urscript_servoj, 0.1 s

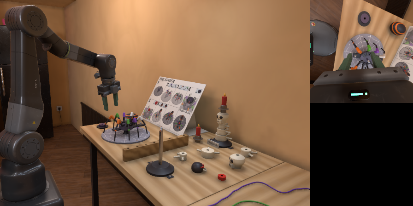R joints -28 16 89 3 64 96, 479 159 154, 14 13 -98, 92 34 18, 58. Torso joints 360. Base. Camera 20 -908 427, 55 81 -22, 83 -56 2
servoj([-0.4848, 0.2755, 1.5570, 0.0513, 1.1211, 1.6773])
rq_move(121)
set_torso([0.360])
set_base([0.000, 0.000, 0.0000])

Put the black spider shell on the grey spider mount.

servoj([-0.5420, 0.2760, 1.5818, 0.0524, 1.0300, 1.3474])
set_base([0.000, 0.000, 0.0001])
